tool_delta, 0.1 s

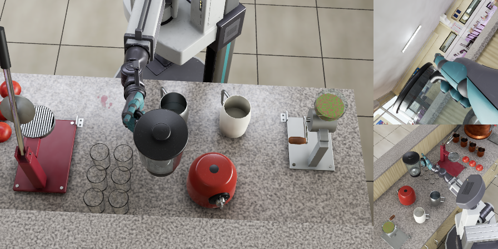R -59 1237 657, 73 -20 -66, -68 -10 -73, 0, tips 54 100 78, 21 35 70, 5 28 59, -11 27 58, -27 36 67. Camera 2501, 3 88 47, 100 -3 0

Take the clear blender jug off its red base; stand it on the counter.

R504508456517503504500t501500500i500500495m500501496r499501496l500500499
